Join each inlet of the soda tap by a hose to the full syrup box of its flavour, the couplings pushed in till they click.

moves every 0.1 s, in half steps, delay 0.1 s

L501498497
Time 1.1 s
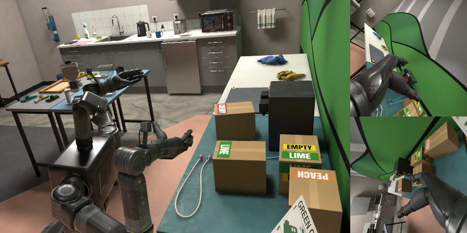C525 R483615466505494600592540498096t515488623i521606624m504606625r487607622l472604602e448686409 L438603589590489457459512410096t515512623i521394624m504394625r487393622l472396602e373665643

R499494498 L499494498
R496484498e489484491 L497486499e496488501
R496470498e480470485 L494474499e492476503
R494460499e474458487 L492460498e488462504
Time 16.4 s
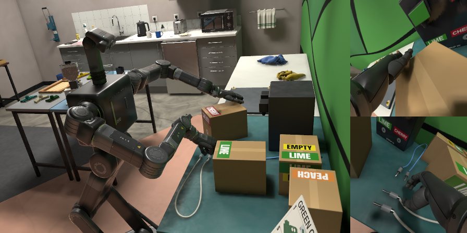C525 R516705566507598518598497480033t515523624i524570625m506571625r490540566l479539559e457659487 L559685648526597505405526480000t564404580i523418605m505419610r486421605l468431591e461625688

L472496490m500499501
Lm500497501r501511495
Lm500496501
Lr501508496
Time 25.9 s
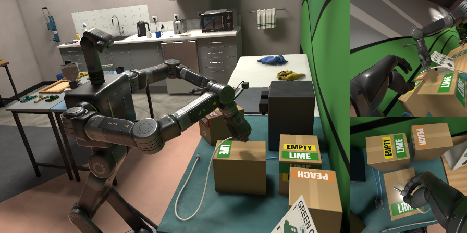C525 R545655516498579561555552435011t514531624i523557625m505558625r489543556l478542551e461622471 L537642562525560424486580558032t515477624i524430625m507430625r490460566l479461559e478624676

L447516469507534483500
L447518473507534483500
L449520475507534483500
L448524478509534484500
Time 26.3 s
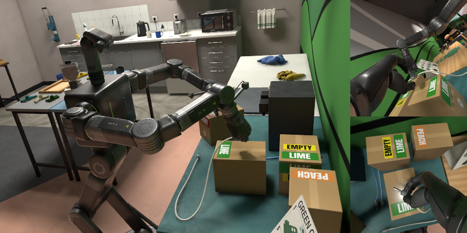C525 R545655516498579561555552435011t514531624i523557625m506558625r489543556l478542551e461622471 L526646556514561422511578562032t515477624i524430625m507430625r490460566l479461559e482623672

L450526481509534484500
L451528485509534484500
L452530487509534484500
L452534490511534485500
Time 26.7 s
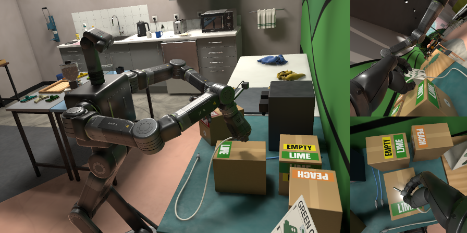C525 R545655516498579561555552435011t514531624i523557625m506558625r489543556l478542551e461622471 L514653553501565424538570560032t515477624i524430625m507430625r490460566l479461559e487623667

L453534491511534485500
L458536495511534485500
L460536498511534485500
L461538500513534486500
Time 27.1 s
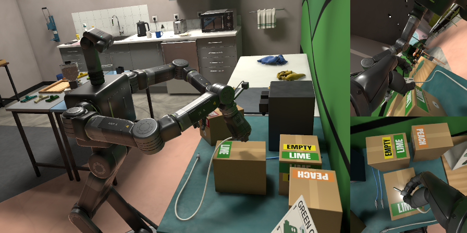C525 R545655516498579561555552435011t514531624i523557625m506558625r489543556l478542551e461622471 L506661552491570429557561554032t515477624i524430625m507430625r490460566l479461559e490622663

L465538502515532487500
L467538506515532487500
L471538508515534487500
L474540508515534487500
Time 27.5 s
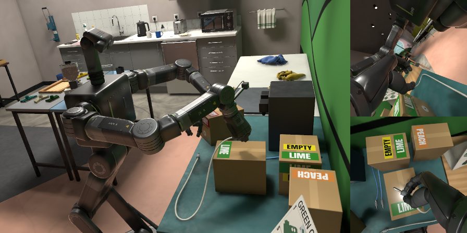C525 R545655516498579561555552435011t514531624i523557625m506558625r489543556l478542551e461622471 L499670554483578440575550544032t515477624i524430625m507430625r490460566l479461559e494622657

L478540510515532487500
L479538512518532487500
L485538513518532487500
L489536512518532487500
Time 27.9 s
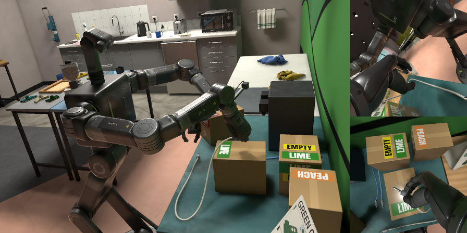C525 R545655516498579561555552435011t514531624i523557625m506558625r489543556l478542551e461622471 L495679557478586454588538529032t515477624i524430625m507430625r490460566l479461559e498621649

L492534513520532486500
L495532513520530486500
L499532513521530488500
L502530513523530487500e516484445
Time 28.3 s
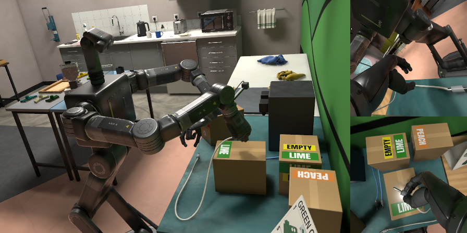C525 R545655516498579561555552435011t514531624i523557625m506558625r489543556l478542551e461622471 L494687561478593471595527513032t515477624i524430625m507430625r490460566l479461559e501619640

L506528513524530486500
L510524510524528486500
L511522509523528487500
L516516509524526486500
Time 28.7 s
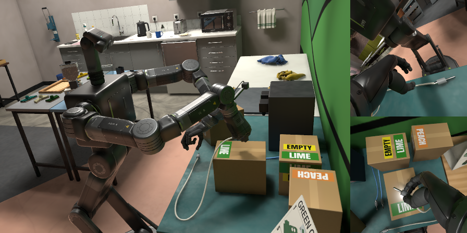C525 R545655516497579561555552435011t514531624i523557625m506558625r489543556l478542551e461622471 L496693564483598492599517496032t515477624i524430625m507430625r490460566l479461559e504617629

L519514506526526485500
L520510501526524485500
L519510499524522486500
L519516504521520485500
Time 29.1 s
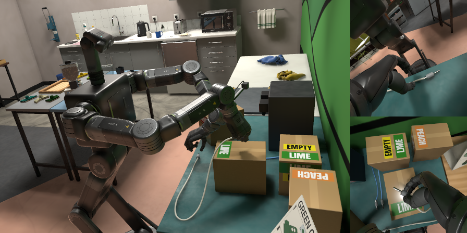C525 R545655516498579561555552435011t514531624i523557625m506558625r489543556l478542551e461622471 L501696566494599511598509480032t515477624i524430625m507430625r490460566l479461559e505615616

L517524507518516487500
L508534512510510493500
Rt502524491m500486492 L502538513503504498500
L500526510
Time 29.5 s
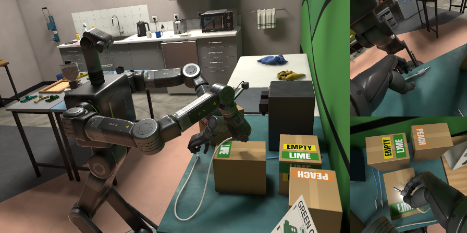C525 R545655516498579561555552435011t514531624i523557625m506558625r489543556l478542551e461622471 L504702568502598522596505471032t515477624i524430625m507430625r490460566l479461559e505617607

hold
hold
hold
hold
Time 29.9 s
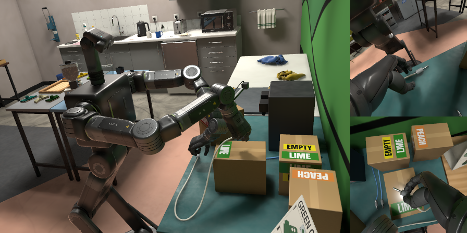C525 R545655516498579561555552435011t514531624i523557625m508558625r489543556l478542551e461622471 L505705568502598522596505471032t515477624i524430625m507430625r490460566l479461559e505619607

hold
hold
hold
Rt502524491i499493498m497486493
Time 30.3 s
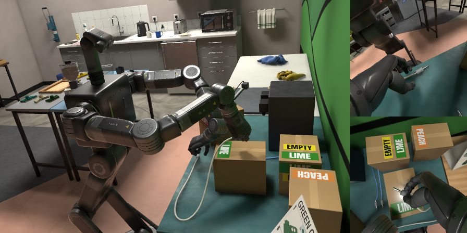C525 R545655516498579561555552435011t514531624i523557625m508558625r489543556l478542551e461622471 L505705568502598522596505471032t515477624i524430625m507430625r490460566l479461559e505619607

hold
hold
hold
hold
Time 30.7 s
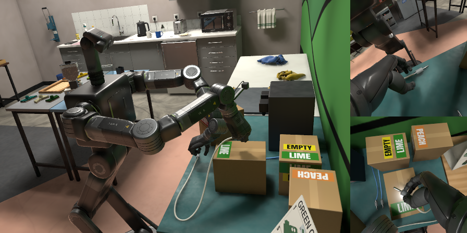C525 R545655516498579561555552435011t515531624i523558625m505558625r489543556l478542551e461622471 L505705568502598522596505471032t515477624i524430625m507430625r490460566l479461559e505619607

hold
hold
hold
hold
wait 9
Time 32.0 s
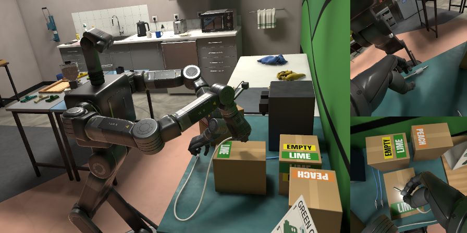C525 R545655516498579561555552435011t515531624i523558625m505558625r489543556l478542551e461622471 L505705568502598522596505471032t515477624i524430625m507430625r490460566l479461559e505619607

hold
hold
hold
hold
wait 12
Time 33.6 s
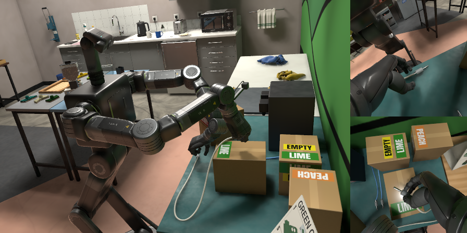C525 R545655516498579561555552435011t515531624i523558625m505558625r489543556l478542551e461622471 L505705568502598522596505471032t515477624i524430625m507430625r490460566l479461559e505619607

hold
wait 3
Rt501523492i499491497
hold
hold
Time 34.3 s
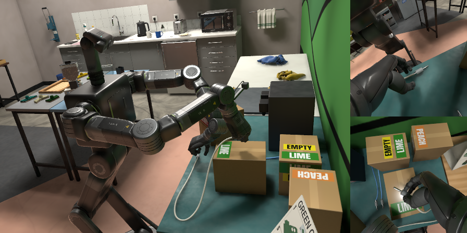C525 R545655516498579561555552435011t515531624i524558625m505558625r489543556l478542551e461622471 L505705568502598522596505471032t515477624i524430625m507430625r490460566l479461559e505619607

hold
hold
hold
hold
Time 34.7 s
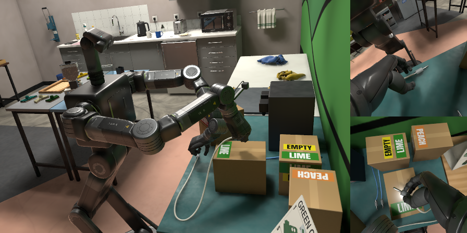C525 R545655516498579561555552435011t515531624i524557625m505557625r489543556l478542551e461622471 L505705568502598522596505471032t515477624i524430625m507430625r490460566l479461559e505619607

hold
hold
hold
hold
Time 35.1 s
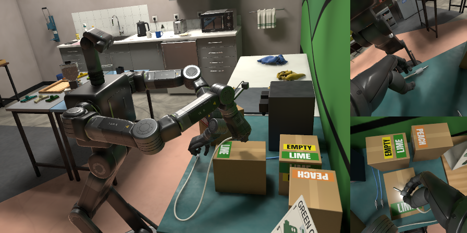C525 R545655516498579561555552435011t515531624i524557625m505557625r489543556l478542551e461622471 L505705568502598522596505471032t515477624i524430625m507430625r490460566l479461559e505619607

hold
hold
hold
hold
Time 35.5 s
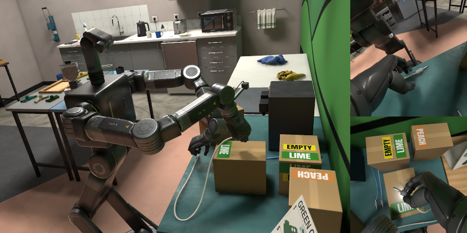C525 R545655516498579561555552435011t515531624i524557625m505557625r489543556l478542551e461622471 L505705568502598522596505471032t515477624i524430625m507430625r490460566l479461559e505619607

hold
hold
hold
hold
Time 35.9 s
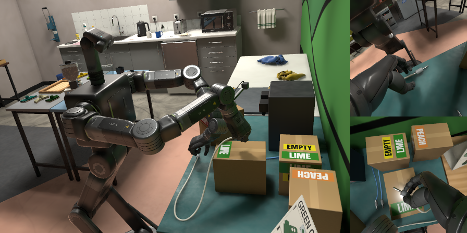C525 R545655516498579561555552435011t515531624i524557625m505557625r489543556l478542551e461622471 L505705568502598522596505471032t515477624i524430625m507430625r490460566l479461559e505619607

hold
hold
hold
hold
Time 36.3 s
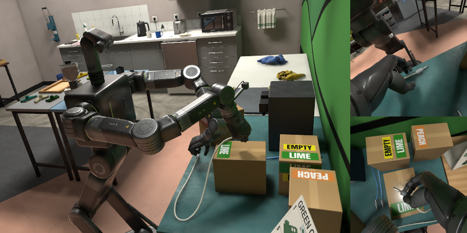C525 R545655516498579561555552435011t515531624i524557625m505557625r489543556l478542551e461622471 L505705568502598522596505471032t515477624i524430625m507430625r490460566l479461559e505619607

hold
hold
hold
hold
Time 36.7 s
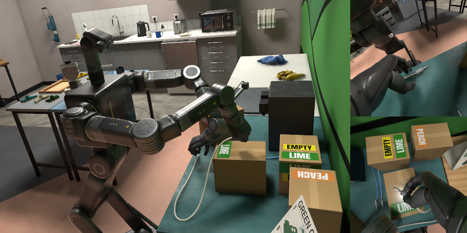C525 R545655516498579561555552435011t515531624i524557625m505557625r489543556l478542551e461622471 L505705568502598522596505471032t515477624i524430625m507430625r490460566l479461559e505619607

Rt500524491i498492497
hold
hold
hold
hold
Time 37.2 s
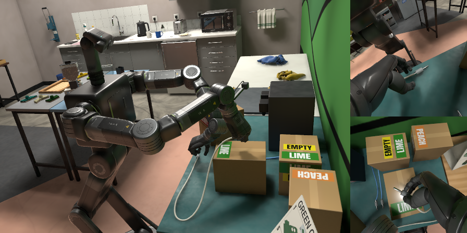C525 R545655516498579561555552435011t514531624i523557625m505557625r489543556l478542551e461622471 L505705568502598522596505471032t515477624i524430625m507430625r490460566l479461559e505619607

hold
L492504513494500499500
L488510525489498498500
L485516535484496499500
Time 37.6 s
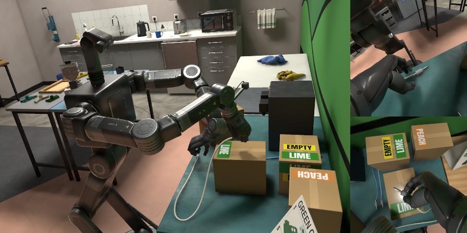C525 R545655516498579561555552435011t514531624i523557625m505557625r489543556l478542551e461622471 L504706570502598520596504471032t515477624i524430625m507430625r490460566l479461559e505618609

L483518536482496498500
L484524530484498499500
L490528521490498500500
L494526509
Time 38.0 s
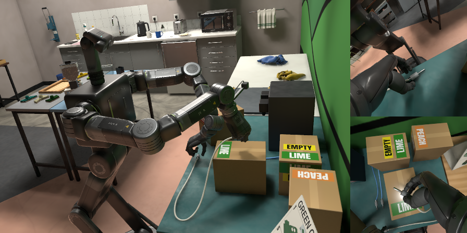C525 R545655516498579561555552435011t514531624i523557625m505557625r489543556l478542551e461622471 L501710576503600508596499473032t515477624i524430625m507430625r490460566l479461559e505619621

L498518501
L500508500
L498502501
hold
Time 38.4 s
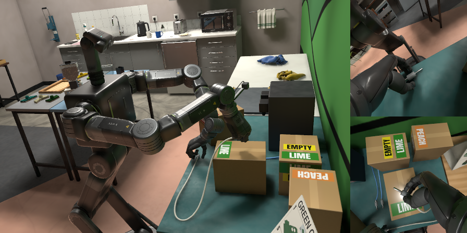C525 R545655516497579561555552435011t514531624i523557625m505557625r489543556l478542551e461622471 L501714577503600508596500474032t515477624i524430625m507430625r490460566l479461559e505622622

Lt500498500i500502500m500502500
Lt500496500i500504500m500504500
Li500504500
Lt500496500i500504500m500504500
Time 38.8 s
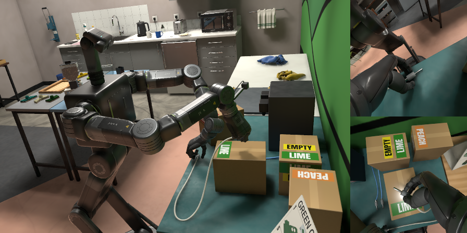C525 R545655516497579561555552435011t514531624i523557625m505557625r489543556l478542551e461622471 L501714577503600508596499474027t515474624i524432625m507432625r490460566l479461559e505622622

Li500504500m500504500
Lt500497500i500504500m500504500
Lt500497500i500505500m500504500
Lt500497500i500505500m500504500
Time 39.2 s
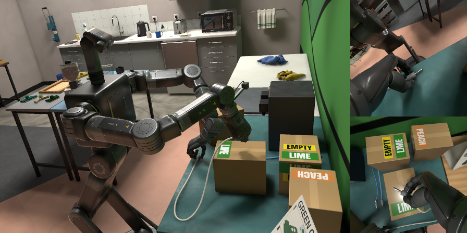C525 R545655516497579561555552435011t514531624i523557625m505557625r489543556l478542551e461622471 L501714577503600508596500474019t515471624i524437625m507437625r490460566l479461559e505622622

Lt500497500i500505500m500504500
Lt500501500i500499500m500504500
Lm500505500
Lt500496499i499504499m499501500
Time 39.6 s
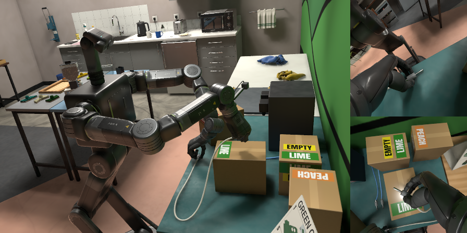C525 R545655516498579561555552435011t514531624i523557625m505558625r489543556l478542551e461622471 L501714577503600508596500474016t515471624i524439626m507441625r490460566l479461559e505622622

Rt502524491 Lt501485496i498509498m499504498r500500498l500500498
Lt502476492i498513496m499507495r500500497l501500497
Lt503475491i498513495m499510494
Lr500500497l501499497
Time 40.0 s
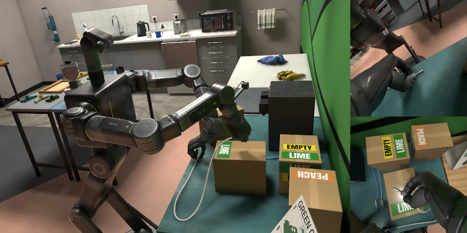C525 R545655516497579561555552435011t514531624i523557625m505558625r489543556l478542551e461622471 L501714577503600508596499474012t515469624i524441626m506442625r490460564l479461557e505622622

Lt503477492r500500497
Ll500500498
Lr500500497l500500498
hold
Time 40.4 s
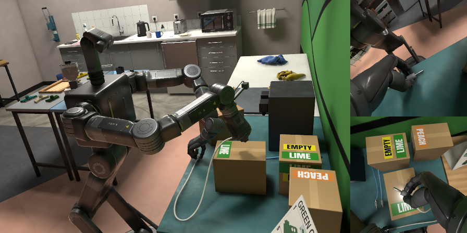C525 R545655516498579561555552435011t514531624i523557625m505558625r489543556l478542551e461622471 L501714577503600508596499474012t514469624i524441625m505442624r490460561l479460555e505622622

Lm500510496r500499497l500499498
hold
hold
Lm500510495r500499498l500499499
L498496501
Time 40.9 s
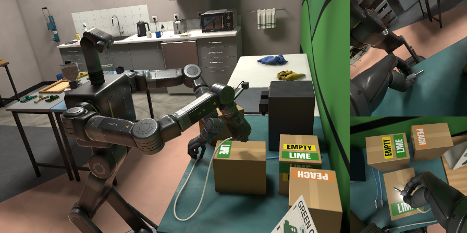C525 R545655516497579561555552435011t514531624i523557625m505558625r489543556l478542551e461622471 L501714577503600508596499474012t514469624i524441625m506442625r490459558l478459552e505622622

L498484501e500486500
L497470499r499499499
L497460499
L497458499
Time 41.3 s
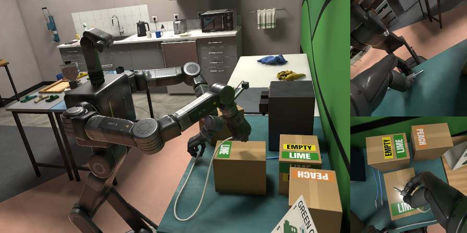C525 R545655516497579561555552435011t514531624i523557625m505558625r489543556l478542551e461622471 L501710577503600508596499473012t514469624i524441625m507442625r490458556l478458551e505619622

L497460499
L497468499
L498482501
hold
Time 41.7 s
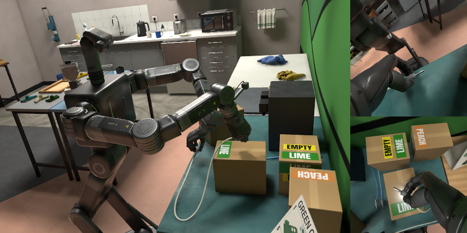C525 R545655516498579561555552435011t514531624i523557625m505558625r489543556l478542551e461622471 L501703577503600508596499474012t514469624i524441625m507442625r489458556l478458551e505615624

hold
hold
hold
hold
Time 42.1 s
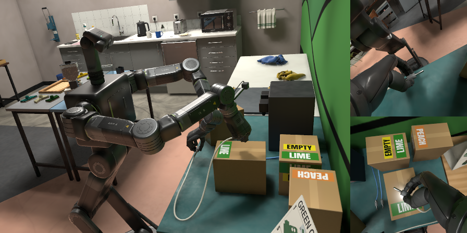C525 R545655516498579561555552435011t514531624i523557625m505557625r489543556l478542551e461622471 L501703577503600508596500474012t514469624i524442625m507442625r489458556l478458551e505614625

hold
hold
hold
hold
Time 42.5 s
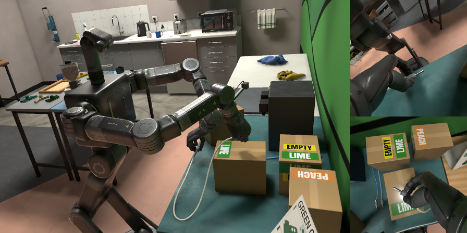C525 R545655516497579561555552435011t514531624i523557625m505557625r489543556l478542551e461622471 L501703577503600508596500474012t514469624i524442625m507442625r489458556l478458551e505614625

hold
hold
hold
hold
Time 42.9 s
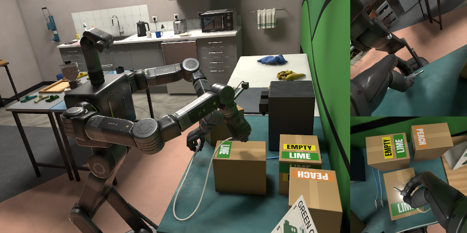C525 R545655516498579561555552435011t514531624i523557625m505557625r489543556l478542551e461622471 L501703577503600508596500474012t514469624i524442625m507442625r489458556l478458551e505614625

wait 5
Lt505477492r500499500l500500499
hold
hold
hold
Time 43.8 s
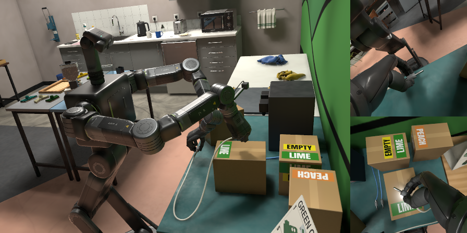C525 R545655516498579561555552435011t514531624i523557625m505557625r489543556l478542551e461622471 L501703577503600508596499474012t515469624i524441625m507442625r490457556l478458551e505614625

hold
hold
hold
hold
hold
hold
hold
hold
hold
hold
hold
hold
hold
hold
hold
hold
hold
hold
hold
hold
hold
hold
hold
hold
hold
hold
hold
hold
hold
hold
hold
hold
Lt503477492i497513495
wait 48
L498476501502500499500
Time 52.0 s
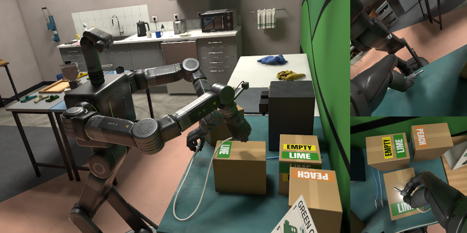C525 R545655516497579561555552435011t514531624i523557625m505557625r489543556l478542551e461622471 L501703577503600508596499474012t515469624i523441625m507442625r490457556l478458550e505614625

L501452504503500498500
L502432506505500494500
R493498500501500502500 L503426508505498494500
R475502503505504507500 L503422508505500494500
